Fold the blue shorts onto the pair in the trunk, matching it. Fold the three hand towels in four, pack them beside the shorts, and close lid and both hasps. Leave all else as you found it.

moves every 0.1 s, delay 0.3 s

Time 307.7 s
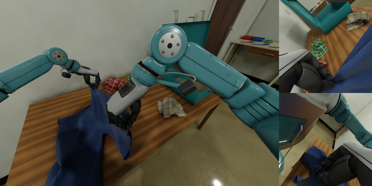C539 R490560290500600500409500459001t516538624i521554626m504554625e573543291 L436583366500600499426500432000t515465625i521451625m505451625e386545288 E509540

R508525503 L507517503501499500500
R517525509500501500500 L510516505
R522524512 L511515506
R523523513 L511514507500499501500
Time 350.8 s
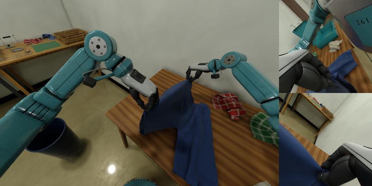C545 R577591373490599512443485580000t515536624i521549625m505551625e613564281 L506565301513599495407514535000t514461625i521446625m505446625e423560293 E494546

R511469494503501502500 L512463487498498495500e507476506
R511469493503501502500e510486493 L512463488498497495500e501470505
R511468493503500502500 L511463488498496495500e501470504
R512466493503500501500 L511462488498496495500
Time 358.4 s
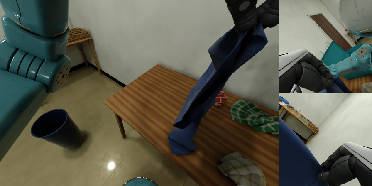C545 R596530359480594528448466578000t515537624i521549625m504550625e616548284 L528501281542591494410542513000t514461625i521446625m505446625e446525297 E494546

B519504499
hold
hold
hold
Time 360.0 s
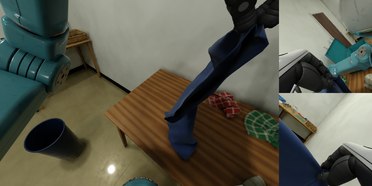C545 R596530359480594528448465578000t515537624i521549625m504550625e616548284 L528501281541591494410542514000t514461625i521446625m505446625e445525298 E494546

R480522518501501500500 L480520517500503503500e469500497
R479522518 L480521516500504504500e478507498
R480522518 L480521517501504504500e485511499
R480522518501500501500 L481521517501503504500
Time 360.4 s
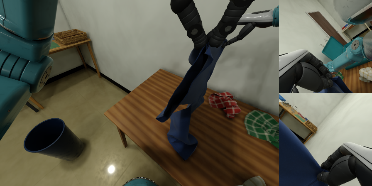C545 R588537365480594529448465578000t515537624i521549625m504550625e613553286 L521508287537592494409538518000t514461625i521446625m505446625e433526297 E494546

R480522516 L481521516501503504500
R480522516501501500500 L481521516500504504500
R481522517501501500500 L481521516500504504500
R480522517 L481521516501503504500
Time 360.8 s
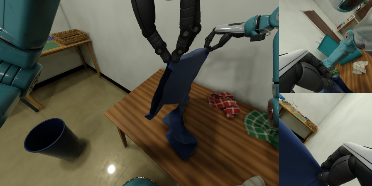C545 R580547373480593529448464578000t515537624i521549625m504550625e609558289 L513518294532594493408533523000t514461625i521446625m505446625e426530297 E494546

R481521516502500500500 L481521516501503504500
R481521516502501500500 L481521516501503503500
R481522516 L481521516501503503500
R481522516501501501500 L481522516501503504500
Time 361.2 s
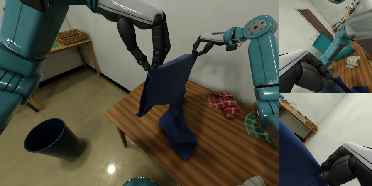C545 R571556380479593530449464578000t515537624i521549625m504550625e604563291 L505527301527596492408528528000t514461625i521446625m505446625e422536296 E494546

R481522516501501501500 L481522516502502504500
R481522516501501500500 L481522516502502504500
R481522516502501500500 L480521516501502504500
R481521516 L481522516501503504500
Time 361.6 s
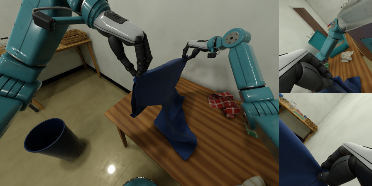C545 R563565386479593532450462578000t515537624i521549625m504550625e598567293 L497536308523597492408524532000t514461625i521446625m505446625e418541295 E494546

R482522516501502501500 L481522516502503504500
R481522516 L481522516502502504500
R481523516501501500500 L481522516501502504500
R481522516502501500500 L481523516501502504500
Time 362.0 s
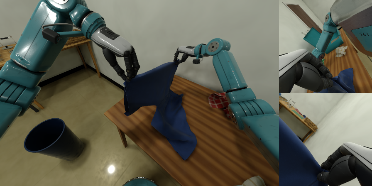C545 R555574393479592534451461578000t515537624i521549625m504550625e591570296 L489545314518598493408519535000t514461625i521446625m505446625e415545294 E494546

R482522515 L481522516501503504500
R484520514501501501500 L483520514501502503500
R486517512501501501500 L485518512502502503500
R489513509501501500500 L488514510502501503500
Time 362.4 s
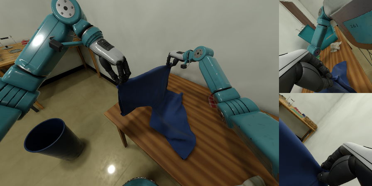C545 R547584400479591535453459578000t515537624i521549625m504550625e583571298 L481554321513599495409514539000t514461625i521446625m505446625e413548293 E494546

R492510507 L491510507501501503500
R496505504 L495505504
L498502501
hold
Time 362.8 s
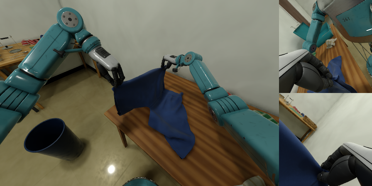C545 R541591405479591536454458579000t515537624i521549625m504550625e576571301 L475562326509599496410510542000t514461625i521446625m505446625e413549292 E494546

R501500500
hold
hold
hold
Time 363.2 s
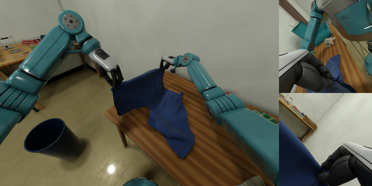C545 R539593406479591536454458578000t515537624i521549625m504550625e575570301 L473564327508600496410509542000t514461625i521446625m505446625e412550292 E494546

hold
R505499497 L506500495500501501500
R509499494501499500500 L512500489501501502500e501499501
R514499491501498500500 L520502482502502504500e502500501
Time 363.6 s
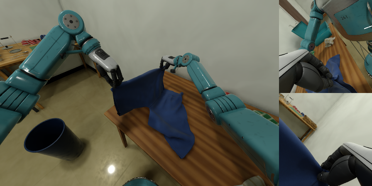C545 R539593406479591536454458578000t515537624i521549625m504550625e575570301 L473564327508600496410509542000t514461625i521446625m505446625e412550292 E494546

R517499489500497500500 L523504477502503505500
R519499487500497500500 L526505476502503505500
R519501486500496501500 L526507477502503504500
R519506485500496500500 L526511478502504503500
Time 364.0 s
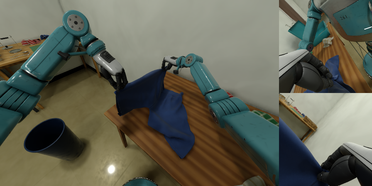C545 R543592403478591537453457577000t515537624i521549625m504550625e578572299 L479564322504600498411505544000t514461625i521446625m505447625e413549292 E494546

R519511485500495500500 L524516479501505503500
R518514486500495500500 L523518480501505502500
R517516487500495500500 L523519480501504502500
R516516488500495500500 L522520480501503502500
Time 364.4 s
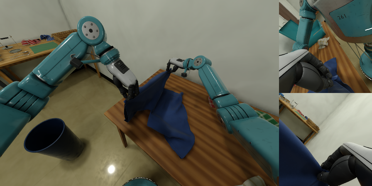C545 R550594397476590535449457574000t515537624i521549625m504550625e585575295 L489568313499600501413498549000t514461625i521446625m505447624e417551294 E494546

R515515489500496501500 L522521481501503503500
R514514490500496501500 L522522482502503503500
R513514490501496500500 L521523482502502502500
R512513491501496500500 L520524482502502502500
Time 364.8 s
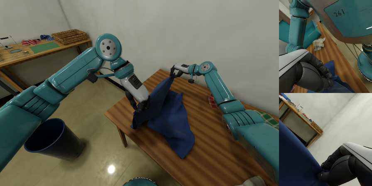C545 R557600392474590534444457571000t515537624i521549625m504550625e589579291 L498576305496600503416495554000t514461625i521446625m505447624e423556294 E494546

R511514491500497501500 L520524483502503503500
R512513491500497501500 L521524483502503503500
R511514491501497501500 L521524483502502503500
R511513491501496500500 L520525483502502502500
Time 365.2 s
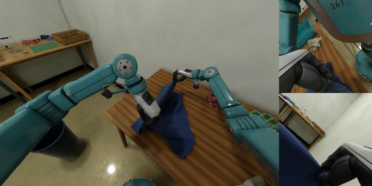C545 R562606388471590533440456567000t515537624i521549625m504550625e592581287 L507586299492600506418490557000t514461625i521446625m505447624e429560294 E494546

R511514491500496500500 L520524484502502502500
R512513491500497501500 L521524483502502503500e519506498
R512513491501497501500 L521524483502503503500e519499500
R512513490501496501500 L521524483503503503500e519491503
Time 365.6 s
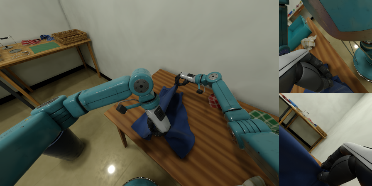C545 R566612384469589532438455564000t515537624i521549625m504550625e594583285 L515596292488599509421485559000t515461625i521447625m505447624e436564293 E494546

R511513490501495501500 L521524483503502504500e520487504
R512513491501496501500 L521524483503502504500e524493501
R512513491501496501500 L521524483503502504500e526503495
R512513491501496501500 L521524483504502503500e527511491
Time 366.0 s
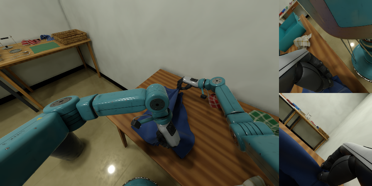C545 R571618380466589532435454561000t515537624i521549625m504550625e595584283 L523606286484598513424479561000t515461625i521447625m505447624e444564293 E494546

R511512491501496501500 L521524483504502503500e528512489
R511512490501495501500 L521524483504502504500e529513487
R512511491501495501500 L521524483504502504500e529518482
R512511492501496501500 L520522484503502503500e526521480
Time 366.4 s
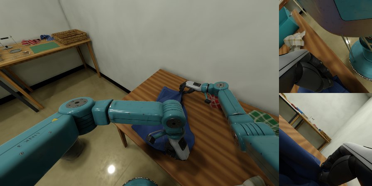C545 R575623377463588531433452556000t515537624i521549625m504550625e595584283 L532616279479596518427472562000t515461625i521447625m505447624e454564292 E494546

R510509493501497501500 L517518486503502503500e523520479
R507507494i497479490 L514514489503502502500e518523477
R505504496500498500500 L510511492e513524477
R503503497 L505506494501500501500e507517484
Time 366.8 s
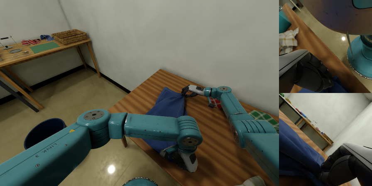C545 R580629373460587530430450552000t515537624i521549625m504550625e595582284 L540626273474594523430465563000t515461625i521447625m505447624e466571285 E494546

Rt504531486m501490495 L502502497
R501499500 L501500499500500500500
hold
hold
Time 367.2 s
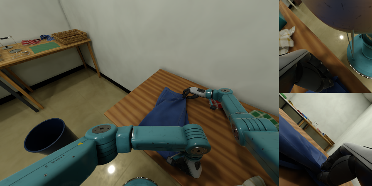C545 R581631371460587529429450550000t515537624i522549625m504550625e595580286 L543630271472593526432462563000t515461625i521447625m505447624e471580277 E494546

Rt503531486 Li499518491
Rt502521491i498489495m497497497 Lt503480491i499510495m499503498
Rt500502498i499509501m498509500 Lt501500497i501495499m499492500
Rt499488500i500519501m499517501 Lt501514500i502485500m499484501
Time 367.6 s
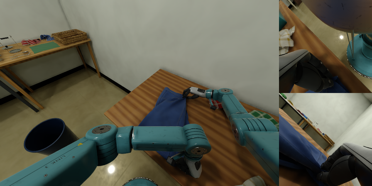C545 R582631371460587529429450550000t516537625i522549625m507549625e596581285 L543630271472593526432462563000t515461625i521447625m505447624e471580277 E494546

Rt500485500i500520500m499515500 Lt501517500i502483501m500485501
Rt499484501i500517499m499515501 Lt500518501i501486501m500488501
Rt500493500i500508499m499508500 Lt500508500i500494500m500495500
Ri500502499m500504500 Lt500502500i500499500
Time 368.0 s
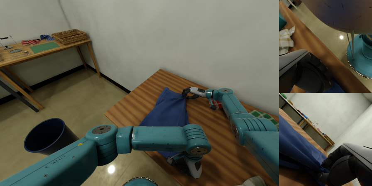C545 R582630371460587529429450550012t515533624i521560626m505560625e596580286 L543630271472593525432462563013t515465623i521438624m504437625e471580277 E494546

Rt500501500i500499500
hold
hold
hold
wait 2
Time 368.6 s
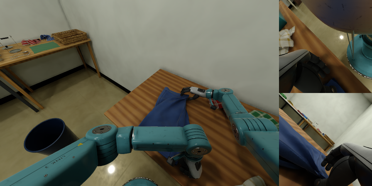C545 R582630371460587529429450550032t515523624i521570625m504570625e596580286 L543629271472593526432462563033t515477624i521429625m504429625e471580277 E494546

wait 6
R504491498499501498500 L500489501499499499500
R508481495497502496500 L499476502497497497500
R511471490494504493500 L494464504495496494500e485486518
R511466488493506492500 L488459507493495492500e475476528
R510466487492508492500 L479459511493495492500e464470532
R510469488493509492500 L471463512493496492500e455470529
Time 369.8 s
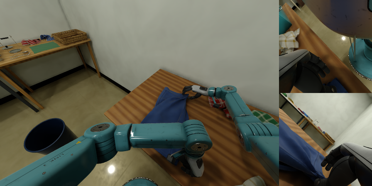C545 R584625370464589527428455553032t515523624i521570625m504570625e598582282 L543623271475594522429466562033t515477624i521429625m504429625e470579278 E494546

R511474487493508493500 L463471514493496492500e448477522
R511478485493508494500 L459478516494496493500e446489512
R511483483494507495500 L456483517495496495500
R510486483496506496500 L455487517496496496500
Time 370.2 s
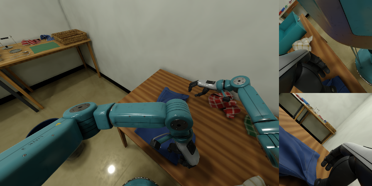C545 R589612364478595521431470565032t515523624i521570625m504570625e609581272 L533607275486598512422481560033t515477624i521429625m504429625e456568290 E494546

R509488482496505497500 L454490517497497497500
R508489482496505497500 L454492518498497497500
R508491482496505497500 L454494518498496498500
R507492483496505497500 L454495518497496498500
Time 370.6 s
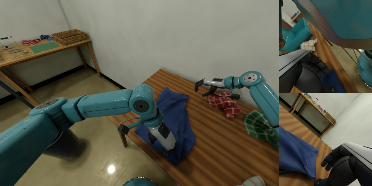C545 R594605357487598515436480574032t515523624i521570625m504570625e617576265 L515600282494600505418492556033t515477624i521429625m504429625e434566293 E494546

R507492483496504497500 L454497518497497498500
R506493483496504498500 L454498518498496497500
R506493482497504499500 L455499519499495498500
R505493482499503499500 L455500519499495500500
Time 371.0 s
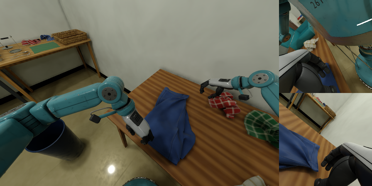C545 R597601349493599510441487580032t515523624i521570625m504570625e622572258 L496597289498600502415497552033t515477624i521429625m504429625e414566288 E494546

R505493483500503500500e509491481 L455500520500495501500
R505494483500503500500 L455500520500494501500
R504495482499503500500 L456500520500494501500
R503495483499502500500 L456500519500495501500e479490484
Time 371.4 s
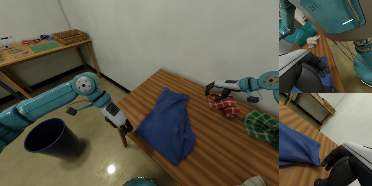C545 R600598342495600508445491583032t515523624i521570625m504570625e626569252 L477597297500600500411500546033t515477624i521429625m504429625e398565279 E494546

R502496485500502500500 L460500518500495500500e482490486
R501497487500502500500 L465500516500496500500
R501498489 L473500513500497501500
R501499492499501500500 L481500509500498501500
